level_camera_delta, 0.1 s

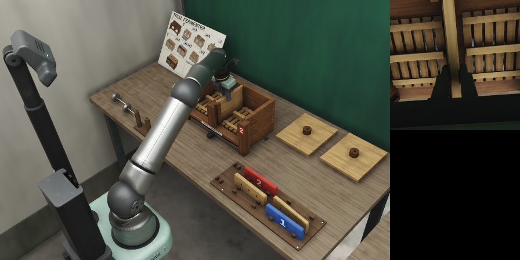R 45 1079 1421, 13 98 12, 67 0 -75, 14. Base. Camera 1234, -6 66 75, 100 9 0

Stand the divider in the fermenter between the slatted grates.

R500501500500500500487 B500500500
